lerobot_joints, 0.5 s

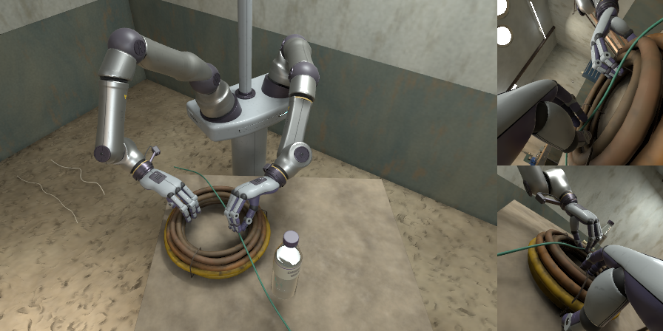R joints 59 28 99 71 55 -137, 395 -505 35, 38 17 -91, 84 34 42, 73, tips 17 7 137, 27 96 138, 5 97 138, -16 98 134. L joints -38 85 54 -84 -32 26, 556 -422 74, 35 -55 -76, 22 83 -51, 16, tips 17 -36 137, 24 -68 138, 6 -68 138, -13 -69 134. Camera 1031 -720 842, -59 41 -70, 57 82 0
{"right_j1.pos": 58.6, "right_j2.pos": 27.8, "right_j3.pos": 99.5, "right_j4.pos": 70.6, "right_j5.pos": 55.2, "right_j6.pos": -136.8, "right_grip.pos": 69, "right_thumb_x.pos": 16.7, "right_thumb_y.pos": 7.4, "right_thumb_z.pos": 136.7, "right_index_x.pos": 26.6, "right_index_y.pos": 95.9, "right_index_z.pos": 137.9, "right_middle_x.pos": 5.5, "right_middle_y.pos": 97.2, "right_middle_z.pos": 137.9, "right_ring_x.pos": -16.0, "right_ring_y.pos": 97.9, "right_ring_z.pos": 133.9, "left_j1.pos": -38.2, "left_j2.pos": 84.7, "left_j3.pos": 54.2, "left_j4.pos": -83.9, "left_j5.pos": -31.9, "left_j6.pos": 25.7, "left_grip.pos": 15, "left_thumb_x.pos": 16.6, "left_thumb_y.pos": -35.6, "left_thumb_z.pos": 137.3, "left_index_x.pos": 23.9, "left_index_y.pos": -67.8, "left_index_z.pos": 138.0, "left_middle_x.pos": 5.5, "left_middle_y.pos": -67.5, "left_middle_z.pos": 138.2, "left_ring_x.pos": -13.4, "left_ring_y.pos": -68.6, "left_ring_z.pos": 133.7}

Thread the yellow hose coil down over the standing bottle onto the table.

{"right_j1.pos": 58.9, "right_j2.pos": 28.3, "right_j3.pos": 99.5, "right_j4.pos": 71.3, "right_j5.pos": 55.8, "right_j6.pos": -137.7, "right_grip.pos": 52, "right_thumb_x.pos": 16.8, "right_thumb_y.pos": 16.0, "right_thumb_z.pos": 136.6, "right_index_x.pos": 26.1, "right_index_y.pos": 86.1, "right_index_z.pos": 137.9, "right_middle_x.pos": 5.5, "right_middle_y.pos": 87.6, "right_middle_z.pos": 137.9, "right_ring_x.pos": -15.6, "right_ring_y.pos": 88.3, "right_ring_z.pos": 133.9, "left_j1.pos": -38.3, "left_j2.pos": 84.6, "left_j3.pos": 54.4, "left_j4.pos": -83.6, "left_j5.pos": -32.0, "left_j6.pos": 25.4, "left_grip.pos": 0, "left_thumb_x.pos": 16.6, "left_thumb_y.pos": -46.7, "left_thumb_z.pos": 137.3, "left_index_x.pos": 22.5, "left_index_y.pos": -58.2, "left_index_z.pos": 138.1, "left_middle_x.pos": 5.5, "left_middle_y.pos": -55.8, "left_middle_z.pos": 138.2, "left_ring_x.pos": -12.9, "left_ring_y.pos": -58.9, "left_ring_z.pos": 133.7}
